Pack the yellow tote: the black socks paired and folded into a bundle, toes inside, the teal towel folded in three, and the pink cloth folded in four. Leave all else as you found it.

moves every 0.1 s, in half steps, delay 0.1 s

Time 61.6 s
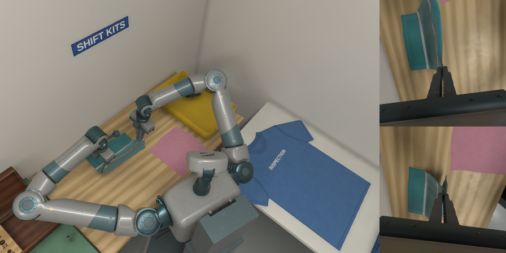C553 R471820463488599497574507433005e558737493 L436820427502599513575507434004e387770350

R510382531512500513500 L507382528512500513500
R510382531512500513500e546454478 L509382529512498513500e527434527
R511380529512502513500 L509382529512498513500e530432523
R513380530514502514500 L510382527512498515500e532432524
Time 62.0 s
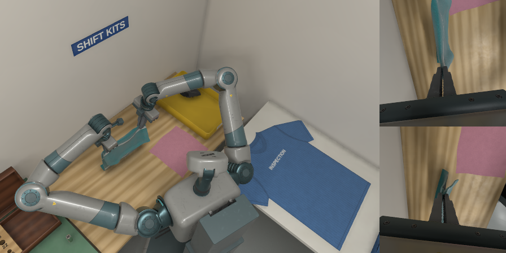C553 R472798469480598505573518434005e567729490 L437799432495598520574517435004e391758355

R513380530514502514500 L510382527514500515500e534436525
R510382531514502514500 L509380529514500515500e537434522
R511388529512500513500 L508388526512498513500e542426507
R508424520 L507422517509498510500e535444498
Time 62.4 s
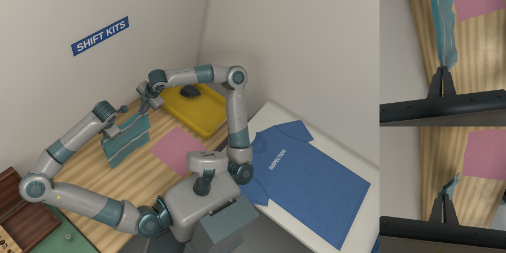C553 R473777474472595513570529435005e575721485 L438777437486595527572529437004e398746359

R506460508 L506462508e519470494
hold
hold
hold
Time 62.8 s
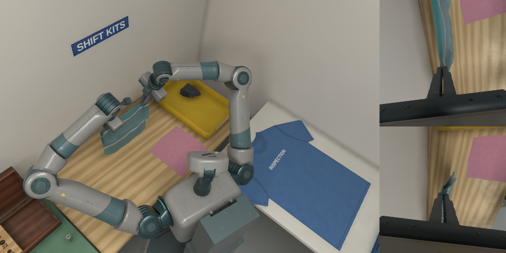C553 R474767477469594516569534436005e578719483 L439767440482593531572534439004e402738359

hold
hold
hold
B500500495
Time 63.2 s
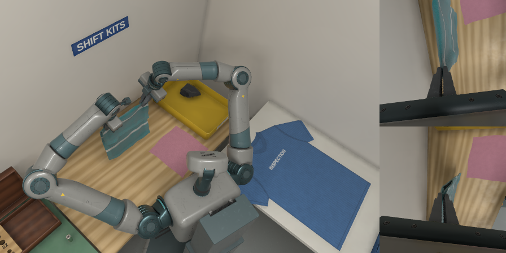C553 R474767477469594516569534436005e577719483 L439768440482593531572534439004e402738359

B500502482
R504500499501500503500 B500504465
B501505449
B501506440
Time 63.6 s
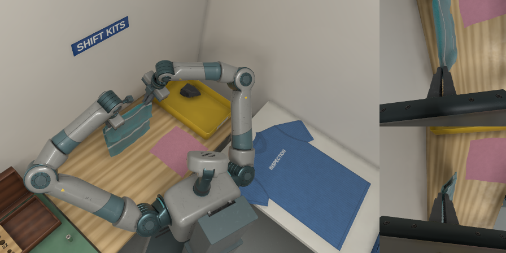C553 R481767481470594518564534432005e588719479 L443768447485593532567534434004e401738372

B501506438
R503498499500502500500 B501506443
B501504454
B501503470
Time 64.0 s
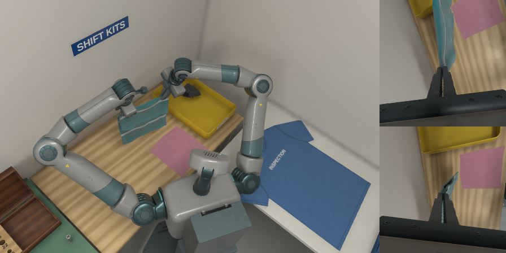C553 R499768491472593523552535422005e601719472 L456768463490593534556534424004e402738392

B500501487
L501498498500502500500
hold
hold
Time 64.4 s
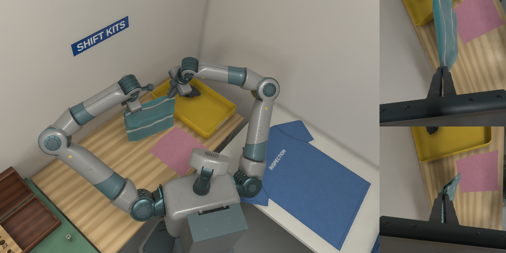C553 R505768493474593525548535419005e606719469 L461768467492593535551534421004e403738400

L503498499
hold
hold
hold
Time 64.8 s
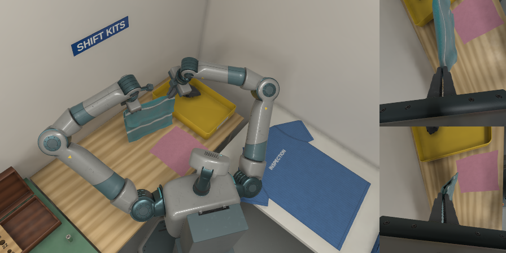C553 R505768493474593525548535419005e606719469 L461768467492593535551534421004e403738400

hold
hold
hold
hold
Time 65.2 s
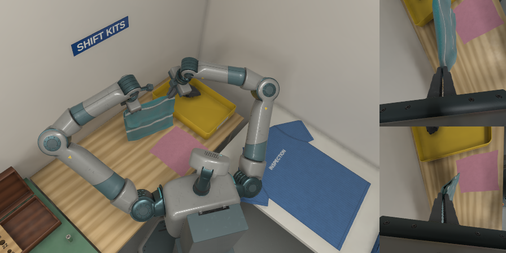C553 R505768493474593525548535419005e606719469 L461768467492593535551534421004e403738400

hold
hold
hold
hold
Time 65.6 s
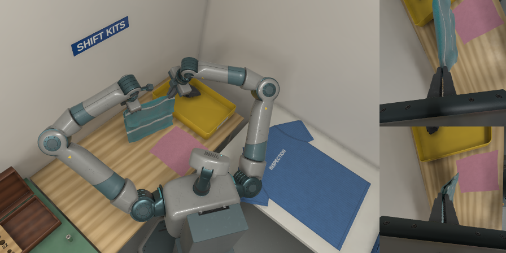C553 R505768493474593525548535419005e606719469 L461768467492593535551534421004e403738400

hold
hold
hold
hold
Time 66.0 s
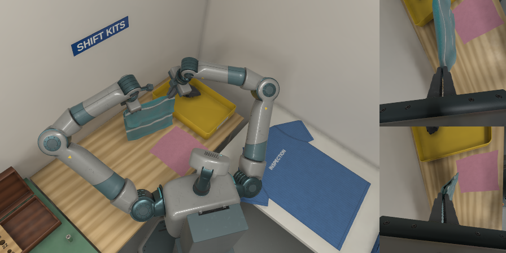C553 R505768493474593525548535419005e606719469 L461768467492593535551534421004e403738400

hold
hold
hold
hold
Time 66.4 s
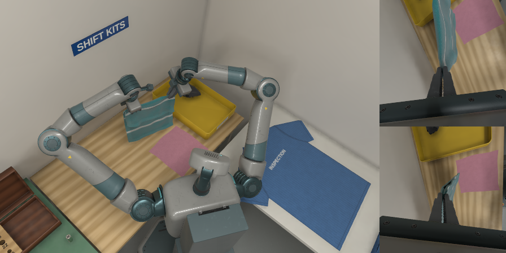C553 R505768493474593525548535419005e606719469 L461768467492593535551534421004e403738400

hold
hold
hold
hold
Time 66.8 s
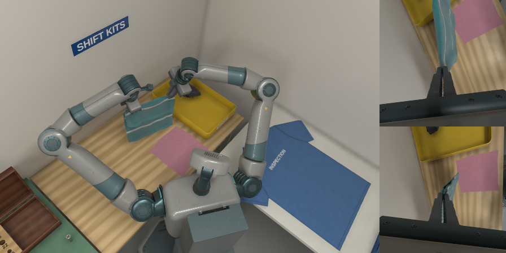C553 R505768493474593525548535419005e606719469 L461768467492593535551534421004e403738400

hold
hold
R531498532501496503500 L537498526501496503500
R560498568501492503500 L572498555501492503500
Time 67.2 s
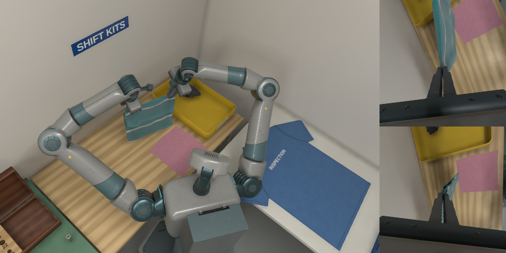C553 R505768493474593525548535419005e606719469 L461768467492593535551534421004e403738400

R585500596502490505500 L599498578502490505500
R593502603502490505500 L606498585502488505500e591458584
R586500597503490503500 L601500581505488504500e595462579
R581496593504488501500 L594498576505488504500e599468574
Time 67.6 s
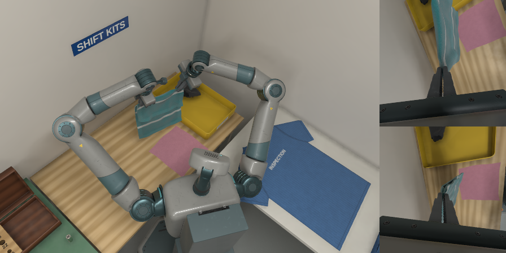C553 R519768510470592524552537423005e621728476 L477768481487593534556535425004e420730417

R580496592506488502500 L594498576505488504500e603476575
R582498597505488504500 L595498579505488504500e608480573
R584500598505490504500 L599498580507488505500e611486570
R584500598505490504500 L599498580507488505500e615490565
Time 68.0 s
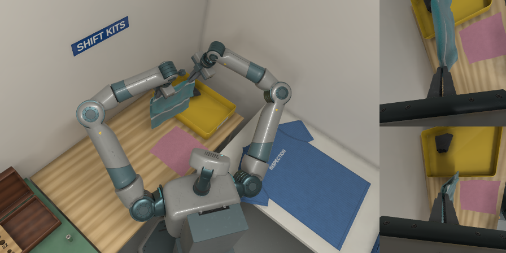C553 R533768527466591523557539428005e630736479 L494768496482592535560538430004e440725430

R583498595506490502500 L597498579508488503500e621496560
R581496595506488502500 L595498579508488503500e625502555
R581498595506488502500 L593498578508488503500e630508553
R580498597505490504500 L595498579508490503500e633516550
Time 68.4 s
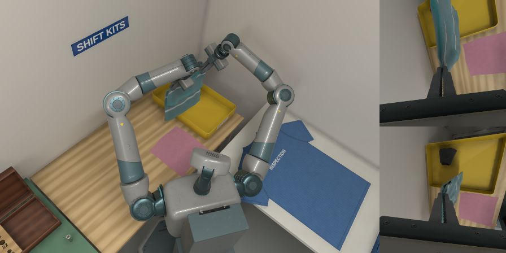C553 R549768545463590522561542433005e634743482 L512768511477591536565541436004e462725440

R580500597505490504500 L595498579508490503500e643522547
R579500594506490502500 L593500578507488505500e650532539
R576510591506490500500 L588508574506488502500e650542537
R568524584504490499500 L579524569504490501500e640556531
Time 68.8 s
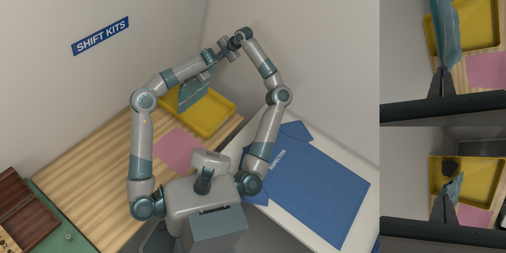C553 R563768563459589521565545438005e632747486 L530768526473589536568544442004e489730448

R546554561501492496500 L556554552503494497500
R523582538496496492500 L530582534500496494500
R505598517495498490500 L505600515495498490500
R502602501492498487500 L500602500491500488500e464546534
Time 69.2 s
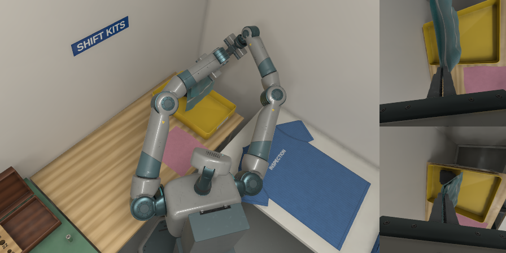C553 R572779575460590519568543441005e629754490 L540779535473590535571543444004e497739454

R520592480489498483500 L518592479488500485500e471538528
R542580460487498483500 L544580460485500482500
R562566446485498482500 L562566446484500479500
R568560440483498481500e541514491 L566560441484502479500
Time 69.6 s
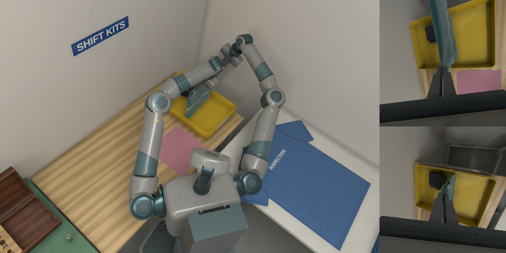C553 R575794572468594514572533439005e634758491 L543794533480593529574534442004e493743457

R563558442483498481500 L563560442483502481500
R558560446485498482500 L558562446485502482500
R554564449487498483500 L554564449485500484500
R554566451486500485500 L553566453486500485500e500538517
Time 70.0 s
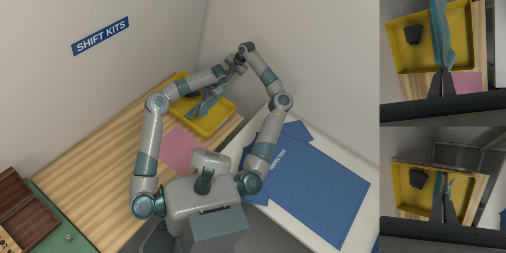C553 R588807562480598504576518438005e645762487 L556807522492598520577519438004e491750461

R551566452488500487500 L550566454488500485500
R550566454488500487500 L550566454488502485500
R550566456488498485500 L548566454488502485500
R547562457488498485500 L545562457488502485500
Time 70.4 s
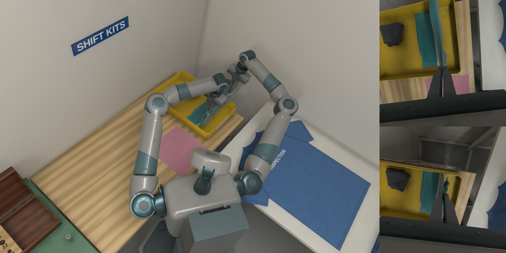C553 R596818555487599498577509437005e651766486 L564818515500599513577509437004e491755463

R532542471 L532542471
R514518484 L514518484496500494500
hold
hold
